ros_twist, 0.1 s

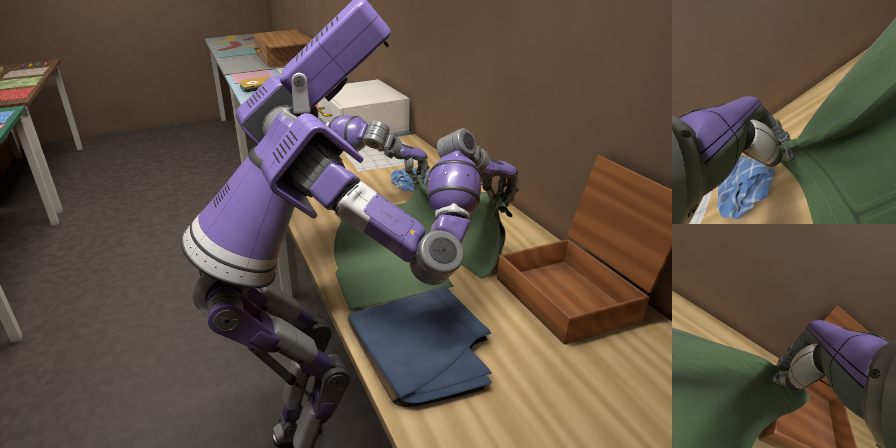R 552 -182 197, 20 -1 -98, 98 -1 21, 0, tips 17 36 125, 22 50 125, 8 49 126, -12 47 122. L 519 211 94, 20 0 -98, -98 1 -20, 1, tips 15 -36 125, 22 -52 126, 4 -53 126, -12 -47 122. Base. Camera -188 -1211 820, 24 84 -49, 95 -31 -5

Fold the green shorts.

right_twist: {linear: {x: 0.000, y: 0.000, z: 0.000}, angular: {x: 0.00, y: 0.00, z: 0.00}}
right_gripper: {position: 0.000}
right_thumb: {thumb_x: 0.000, thumb_y: 0.000, thumb_z: 0.000}
right_index: {index_x: 0.000, index_y: 0.000, index_z: 0.000}
right_middle: {middle_x: 0.000, middle_y: 0.000, middle_z: 0.000}
right_ring: {ring_x: 0.000, ring_y: 0.000, ring_z: 0.000}
left_twist: {linear: {x: 0.000, y: 0.000, z: 0.000}, angular: {x: 0.00, y: 0.00, z: 0.00}}
left_gripper: {position: 0.000}
left_thumb: {thumb_x: 0.000, thumb_y: 0.000, thumb_z: 0.000}
left_index: {index_x: 0.000, index_y: 0.000, index_z: 0.000}
left_middle: {middle_x: 0.000, middle_y: 0.000, middle_z: 0.000}
left_ring: {ring_x: 0.000, ring_y: 0.000, ring_z: 0.000}
cmd_vel: {linear: {x: -0.020, y: 0.001}, angular: {z: 0.00}}
